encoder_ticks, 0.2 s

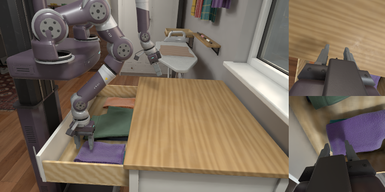R joints -27 71 63 93 1 -48 -63, 120 -161 75, 1 0 -100, 100 -2 1, 50. L joints 9 32 29 113 0 -18 -6, 449 252 303, 40 6 -91, 7 -100 -4, 49. Torso joints 828. Base. Camera 398 -873 680, -2 90 -43, 100 4 3
1743,2858,2767,3109,2054,1501,1334,50,2152,2408,2383,3334,2048,1842,1982,49,828,0,0,2048

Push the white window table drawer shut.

1724,2882,2735,3139,2053,1478,1355,50,2152,2414,2371,3341,2048,1841,1982,49,828,0,0,2048
